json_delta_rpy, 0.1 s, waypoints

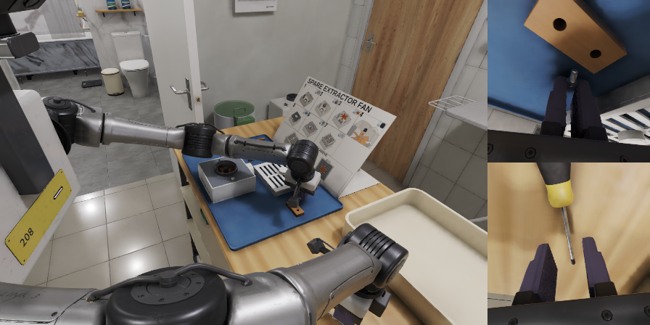R 687 -187 66, 1 0 -100, 73 69 0, 30. L 707 196 25, 17 21 -96, -77 63 0, 9. Base. Camera 456 -429 598, 8 82 -57, 100 -10 1

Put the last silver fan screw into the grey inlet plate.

{"right": {"position": {"x": 0.1, "y": -0.1, "z": 0.1}, "rotation": {"roll": 0.0, "pitch": 0.0, "yaw": 0.3}}, "left": {"position": {"x": -20.0, "y": 13.3, "z": 68.3}, "rotation": {"roll": -3.8, "pitch": -9.9, "yaw": -14.8}, "grip": 0.00}, "base": {"forward": -0.3, "left": 0.6, "turn_left": 0.0}}
